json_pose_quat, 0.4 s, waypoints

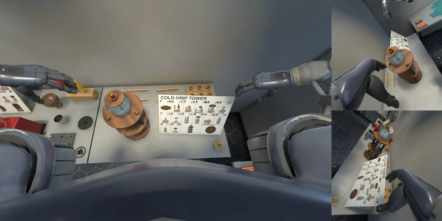R 333 -369 392, 2 5 -100, 34 94 5, 80, tips 15 -1 124, 24 94 125, 6 95 126, -10 40 66, -21 39 60. L 332 369 463, 2 -5 -100, -34 94 -5, 96, tips 15 12 123, 21 -102 125, 4 -106 125, -12 -107 121, -28 -104 102. Base. Head -3 66. Camera 92 -3 827, 41 -2 -91, -5 -100 0
{"right": {"position": [0.333, -0.369, 0.392], "rotation": [0.004, 0.175, 0.984, 0.026], "gripper": 0.080, "thumb": [0.015, -0.001, 0.124], "index": [0.024, 0.094, 0.125], "middle": [0.006, 0.095, 0.126], "ring": [-0.010, 0.040, 0.066], "little": [-0.021, 0.039, 0.060]}, "left": {"position": [0.332, 0.369, 0.463], "rotation": [0.004, -0.172, 0.985, -0.026], "gripper": 0.096, "thumb": [0.015, 0.012, 0.123], "index": [0.021, -0.102, 0.125], "middle": [0.004, -0.106, 0.125], "ring": [-0.012, -0.107, 0.121], "little": [-0.028, -0.104, 0.102]}, "base": [0.000, 0.000, 0.000], "head": [-0.051, 1.150]}

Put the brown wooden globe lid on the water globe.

{"done": true}
